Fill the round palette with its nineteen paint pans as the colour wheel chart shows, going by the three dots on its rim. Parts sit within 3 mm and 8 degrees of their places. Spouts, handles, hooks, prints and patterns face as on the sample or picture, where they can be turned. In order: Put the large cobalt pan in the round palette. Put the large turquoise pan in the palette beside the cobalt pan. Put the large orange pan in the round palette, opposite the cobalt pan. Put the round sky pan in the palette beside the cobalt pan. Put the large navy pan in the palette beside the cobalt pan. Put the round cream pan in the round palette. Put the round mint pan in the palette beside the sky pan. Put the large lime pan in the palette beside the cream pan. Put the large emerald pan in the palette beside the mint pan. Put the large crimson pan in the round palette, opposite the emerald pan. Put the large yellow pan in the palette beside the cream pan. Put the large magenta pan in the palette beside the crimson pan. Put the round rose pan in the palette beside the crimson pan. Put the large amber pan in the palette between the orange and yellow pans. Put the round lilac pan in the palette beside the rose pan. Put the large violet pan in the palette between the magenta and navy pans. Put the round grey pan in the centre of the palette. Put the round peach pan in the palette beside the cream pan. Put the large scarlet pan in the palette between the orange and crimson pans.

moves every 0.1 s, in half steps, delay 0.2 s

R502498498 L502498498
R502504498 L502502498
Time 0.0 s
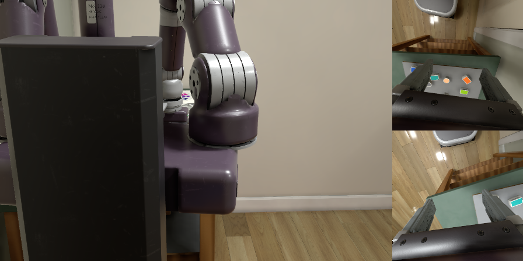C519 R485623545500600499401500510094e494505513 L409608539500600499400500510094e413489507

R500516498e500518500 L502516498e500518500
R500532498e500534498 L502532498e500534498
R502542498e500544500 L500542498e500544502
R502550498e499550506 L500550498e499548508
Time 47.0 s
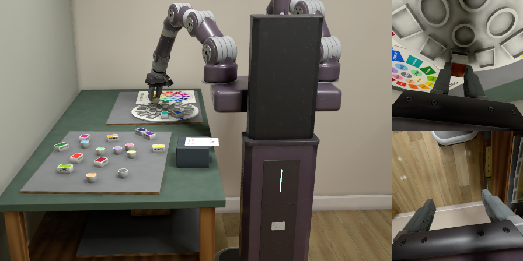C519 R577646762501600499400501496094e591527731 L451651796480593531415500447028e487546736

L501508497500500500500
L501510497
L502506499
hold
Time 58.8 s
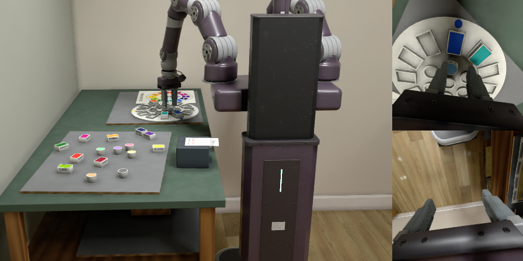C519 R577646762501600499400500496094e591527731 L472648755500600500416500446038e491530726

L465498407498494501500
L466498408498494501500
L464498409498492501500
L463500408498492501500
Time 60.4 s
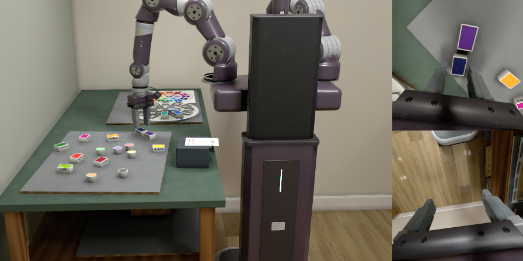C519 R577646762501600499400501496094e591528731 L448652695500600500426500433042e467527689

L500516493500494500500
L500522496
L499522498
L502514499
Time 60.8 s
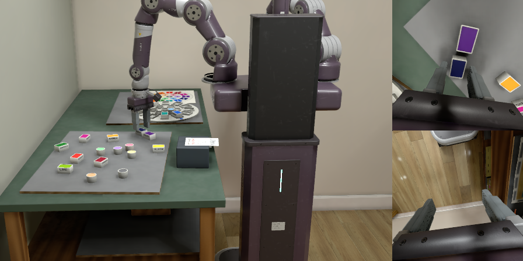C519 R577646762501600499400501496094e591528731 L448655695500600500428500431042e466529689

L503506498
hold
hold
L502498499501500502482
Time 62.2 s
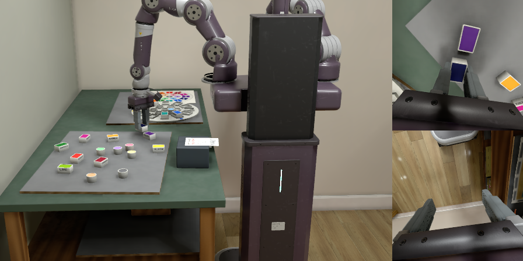C519 R577646762501600499400501496094e591528731 L448652696499600500428500430028e468527690

L562496589501488497500
L563498590502488499500
L562498589503488498500
L564498588503486498500
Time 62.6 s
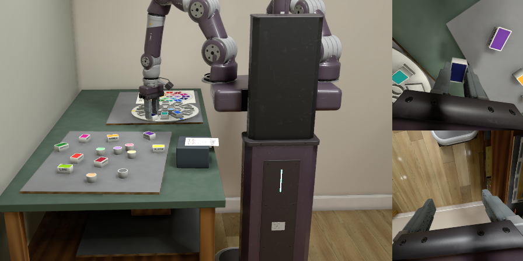C519 R577646762501600499400501496094e591528731 L459646711499600499434499425028e477522701

L564498588502486499500
L565498589502488499500
L563500590503488498500
L564500588503488498500
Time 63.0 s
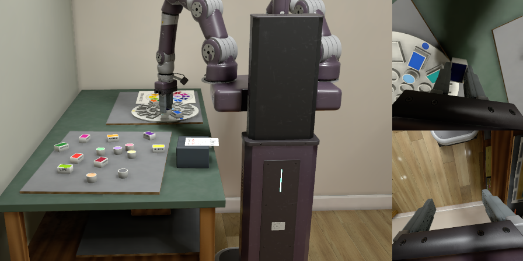C519 R577646762501600499400501496094e591528731 L472646731499600499442499418028e487522714

L560498581502488499500
L552500571502490499500
L540512555502492499500
L527524533
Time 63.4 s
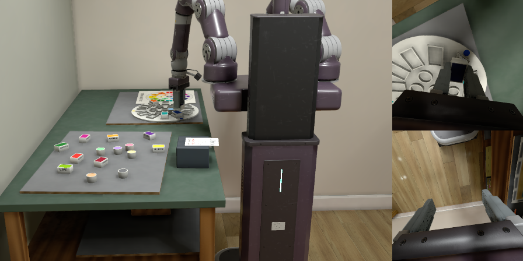C519 R577646762501600499400501496094e591527731 L485647750499600499450499413028e498525724

L515524517502498499500
L506518506502498499500
L503508501
hold
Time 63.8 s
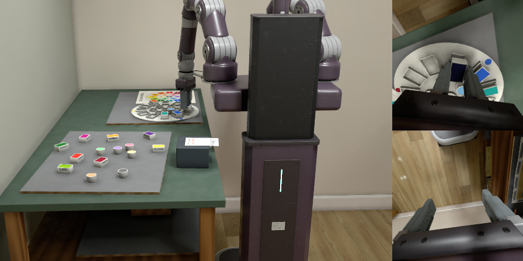C519 R577646762501600499400501496094e591527731 L491651759500600499453499412028e502530730

hold
L501498497
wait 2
L503502498
L503506498
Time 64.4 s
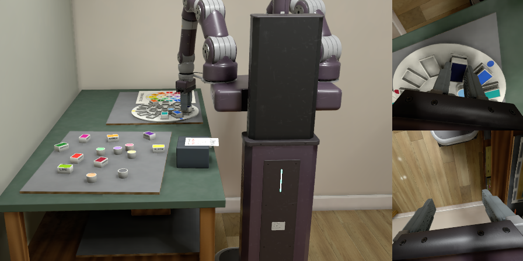C519 R577646762501600499400501496094e591527731 L491652759500600500454500411028e502531731

L500506500
L497506499
L499510498
L503512498
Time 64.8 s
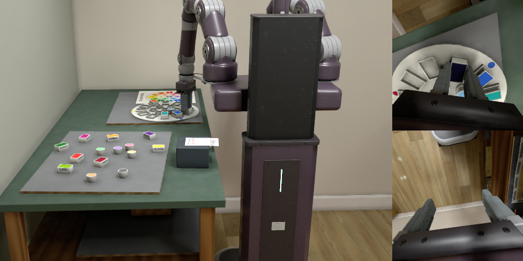C519 R577646762501600499400501496094e591527731 L491654759500600500454500411028e501532732

L503506498
hold
hold
L502500499500500500510
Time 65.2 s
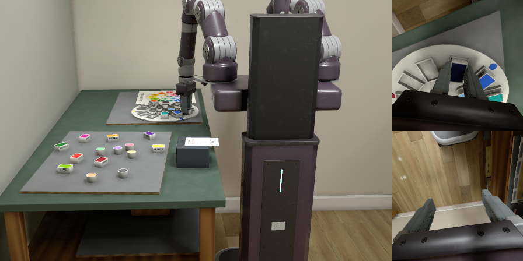C519 R577646762501600499400501496094e591527731 L491656759500600500454500411028e501534732

L502500499500500500508
hold
hold
L501492497
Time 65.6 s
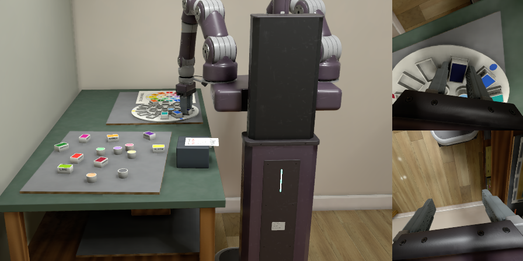C519 R577646762501600499400501496094e591528731 L491656759500600500454500411036e501534733

L501474497
L499454494
L484458473
L466472448500498500508
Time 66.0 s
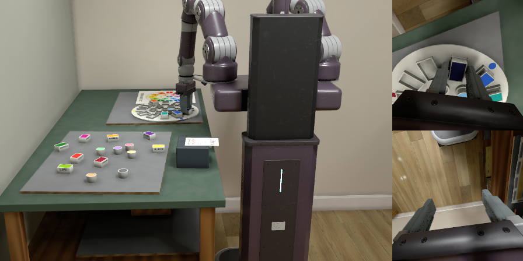C519 R577646762501600499400501496094e591527731 L491654759500600500454500411036e501532732

L452486428500496500500
L442494418498496501500
L438498411498496501500
L439498410498496501500
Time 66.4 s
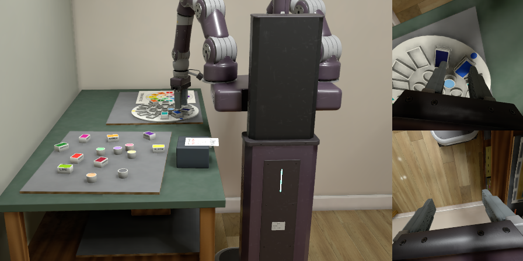C519 R577646762500600499400500496094e591527731 L484647749500600501455501411044e497525724

L439498410498496501500
L438500409498496501500
L440500408498496501500
L444498406498496501500
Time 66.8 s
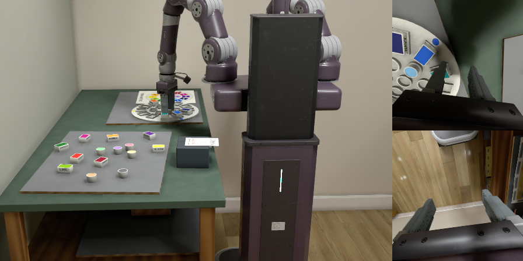C519 R577646762500600499400500496094e591528731 L470647730500600500458501409044e486523713

L447498404
L453500402498496501500
L460500398
L464498393497496502500
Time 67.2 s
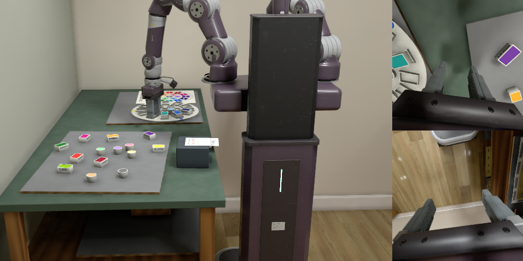C519 R577646762501600499400500496094e591528731 L457647710501600501460501408044e476522699

L470498392497496502500
L476498393498496501500
L482498392498496501500
L488500391498496501500
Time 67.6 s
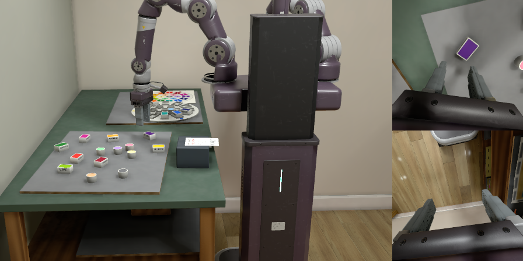C519 R577646762500600499400500496094e591528731 L449647687501600501463501407044e470522683

L493500390498496501500
L497498390497496502500
L500498391496496500500
L500500391497496499500
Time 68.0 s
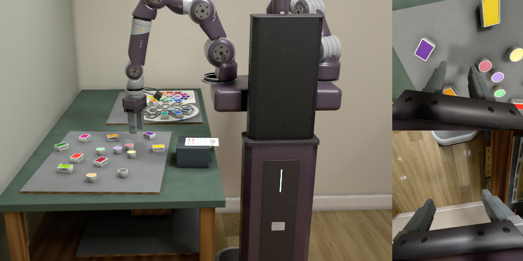C519 R577646762500600499400500496094e591528732 L446647664500600501465501406044e468523666

L498506396497496499500
L499512412
L500520446498498501500
L500524477
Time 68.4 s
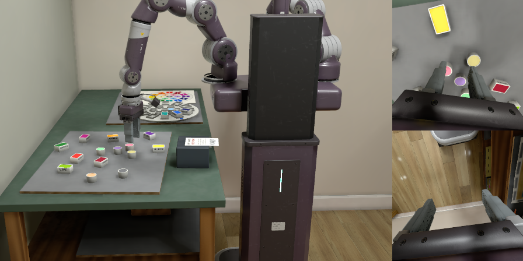C519 R577646761500600499400500496094e591528732 L446648641500600501468501405044e470525650

L500516493
hold
hold
hold
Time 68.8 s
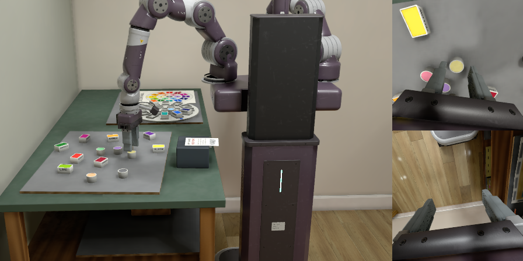C519 R577646761501600499400501496094e591528731 L445652633500600501469501405044e469529645

L503508501
L502518503
L502520503
L503520501
